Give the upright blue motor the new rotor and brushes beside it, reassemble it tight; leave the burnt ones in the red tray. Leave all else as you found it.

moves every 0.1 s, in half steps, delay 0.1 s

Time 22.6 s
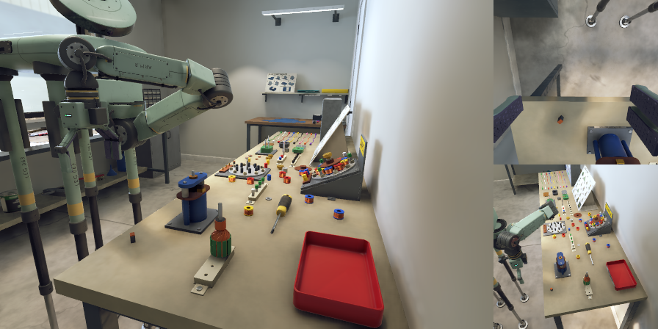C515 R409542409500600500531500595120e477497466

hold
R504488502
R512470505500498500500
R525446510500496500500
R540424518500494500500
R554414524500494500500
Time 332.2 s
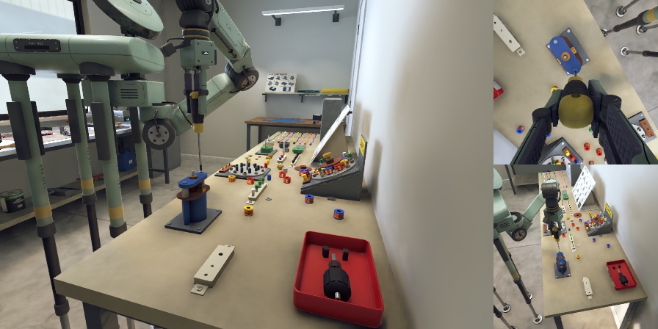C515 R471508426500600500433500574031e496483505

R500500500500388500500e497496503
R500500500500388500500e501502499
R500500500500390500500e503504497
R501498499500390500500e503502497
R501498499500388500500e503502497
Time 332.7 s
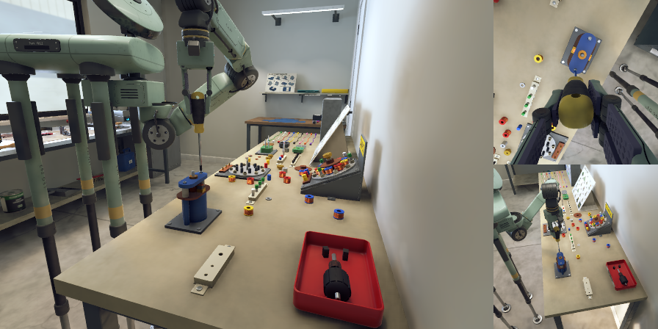C515 R471508426500600500402500478031e496483505

R499500499500390500500e503504497
R500500500500392500500e501502499
R501500499500390500500e497496503
R501500499500388500500e497496503
R500500500500388500500e500500500
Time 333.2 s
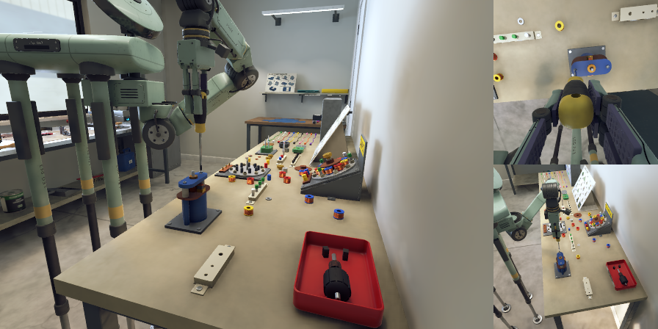C515 R471508426500600500469500405031e496483504

R501500501500396500500e501504499
R501508501500424500500e506510497
R500514500500456500500e506508500
R500510500500482500500e501500501
R500508500500494500500e500500503
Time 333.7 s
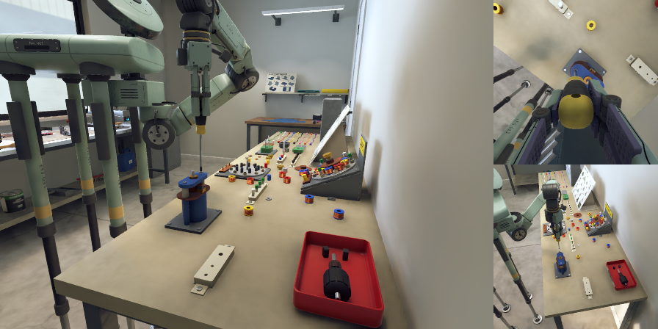C515 R471509426500600500538500407031e497484504

Re500502500
hold
R501508499500508500500
R499506499500548500500
R499506499500592500500e537552461
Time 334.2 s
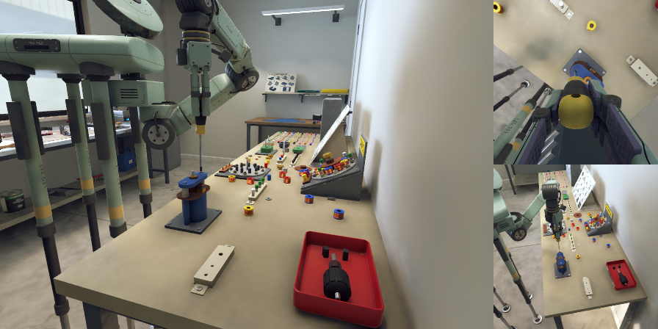C515 R471509426500600500533500406031e497483505

R500506500501612501500e534550464
R500506500501616501500e518526484
R499506501501618501500e506510500
R499506501501616501500e503506503
R501506501501616501500e503506503
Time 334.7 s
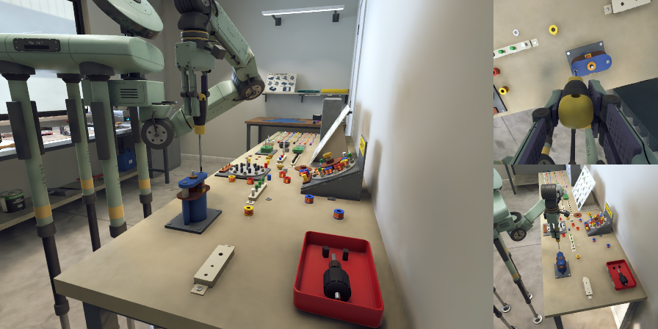C515 R470509426501600500435501424031e502491498

R501506501501616501500e503504503
R501506501501618501500e503504503
R501506501501618501500e501504501
R501506501501618501500e501504501
R501506501501616501500e501502501
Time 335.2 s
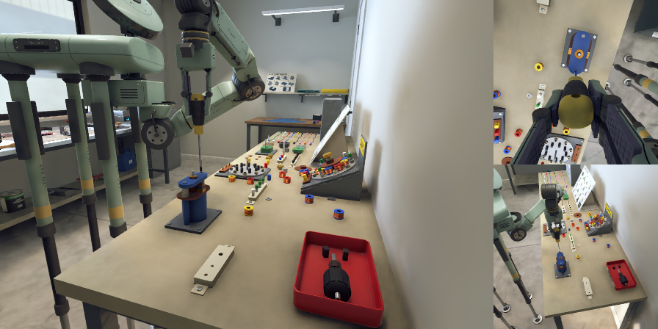C515 R471509426500600499402501520031e502492499

R503506500501618501500e501502501
R501506499503618500500e500500500
R501506499501618499500e500502500
R501506499500616500500e501504501
R503506500501618501500e503504503
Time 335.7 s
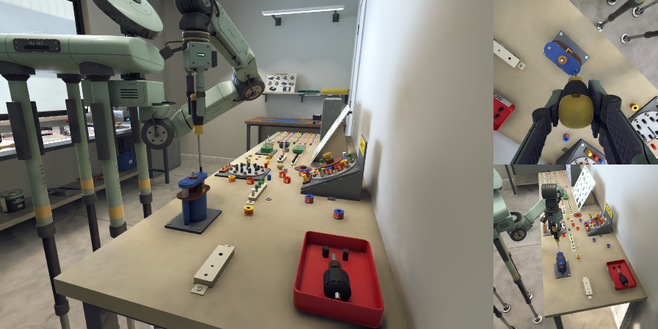C515 R471509426500600500471500596031e502492499

R501506499500618500500e501502501
R501506499500618500500e501502501
R501506499500616500500e501502499
R501506499500618500500e501502499
R500506497500610500500e500502500
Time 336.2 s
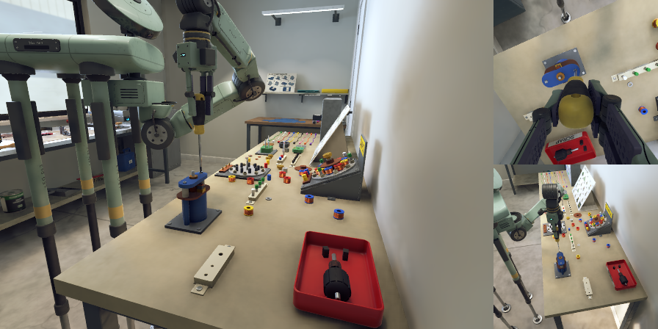C515 R471509426500600500572500569031e502492499

R500506497500580500500e500502500
R501506499500544500500e500500503
R500498500500504500500
R499492501500472500500
R499492501500436500500
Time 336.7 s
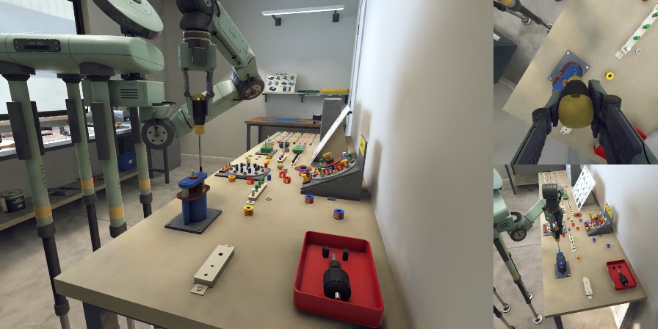C515 R471509426500600500594500534031e502491499

R499494501500404500500
R501498501500392500500e474466528
R501500501500392500500e494494508
R500502500499390501500e503504500
R499500499500390500500e504504499
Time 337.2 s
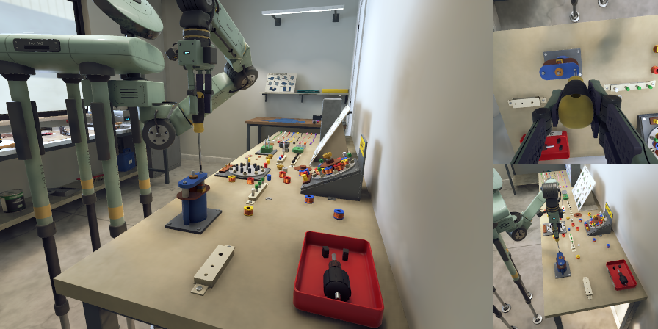C515 R471508426500600500531500595031e496482505

R497498500500388500500e503502497
R500500500500390500500e503504497
R500500500500388500500e497498503
R500500500500388500500e494494503
R499498499500390500500e497496500
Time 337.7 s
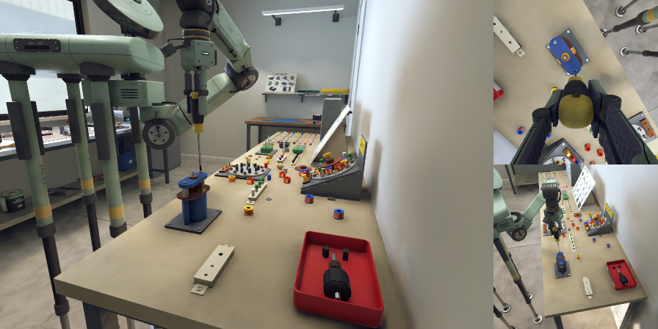C515 R471508426500600500432500574031e496483505

R499500499500392500500e501500499
R500500500500390500500e503502497
R500500500500388500500e503504497
R500500500500390500500e502504496
R501500499500390500500e502502496
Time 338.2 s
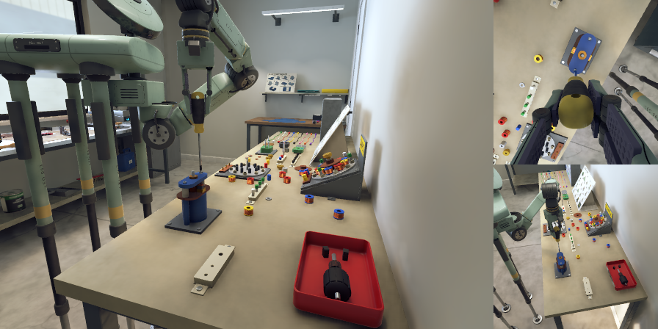C515 R471508426500600500402500478031e496483505

R501498499500390500500e503502497
R500500500500392500500e497496503
R500500500500390500500e497496503
R500500500500388500500e500500500
R500500500500388500500e503502497
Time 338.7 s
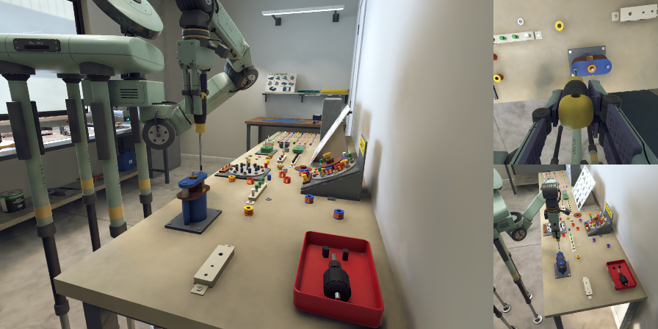C515 R471508426500600500469500405031e496482505

R500500500500394500500e503504497
R500506500500424500500e506510497
R500514500500456500500
R501510499500482500500
hold
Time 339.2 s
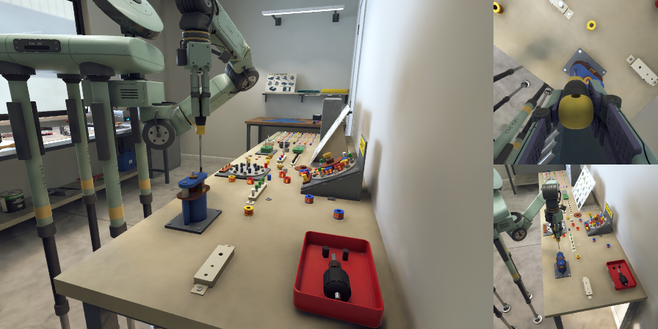C515 R471509426500600500538500408031e497483505

hold
R500506500500548500500e525532480
R499506501500596500500
R499506501501616501500e534550464
R500506500501618501500e516528482
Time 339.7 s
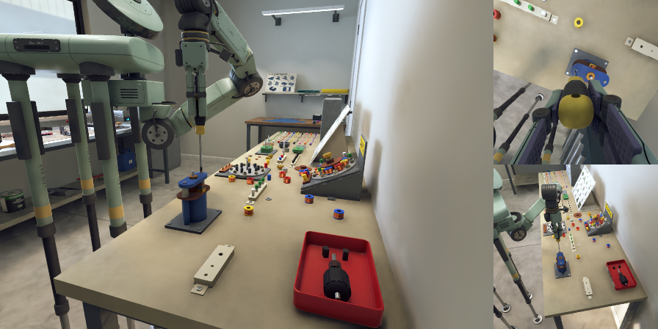C515 R471509426501600500495500400031e500488501

R499506501501616501500e506512497
R499508501501616501500e504506502
R501508501501616501500e503504503
R501508501501616501500e503504503
R501508501501618501500e501504501
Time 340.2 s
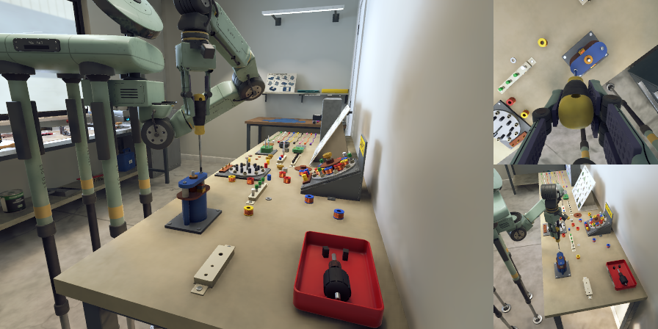C515 R471509426501600500409500458031e502491499

R503508500501614501500e501504501
R503508500501616501500e501504501
R503508500501616501500e501504501
R503508500500614500500e503504500
R501508499500614500500e503504500
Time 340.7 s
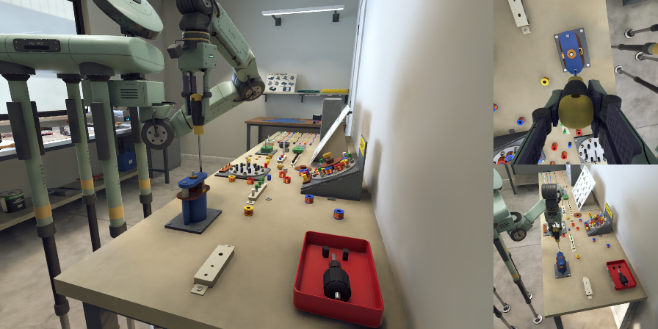C515 R471509426500600499420500560031e502492499

R501508499501616499500e500500500
R501508499501618499500e500502500
R501508499501616501500e503504500
R501508499501616501500e503504500
R501508499500618500500e501504501
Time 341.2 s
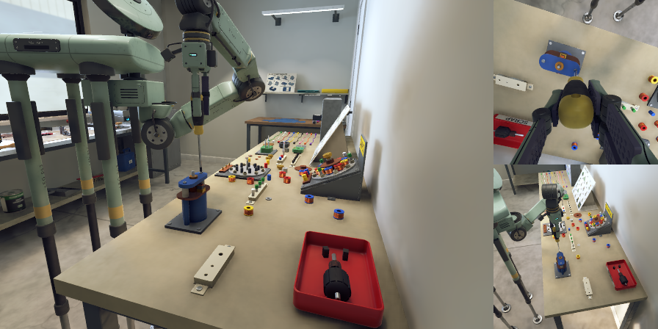C515 R471509426500600500514500599031e503492499

R501508499500618500500e501504501
R501508499500614500500e501502499
R500508497500612500500e501502499
R500508497500580500500e501502499
R501506499500544500500e501502501
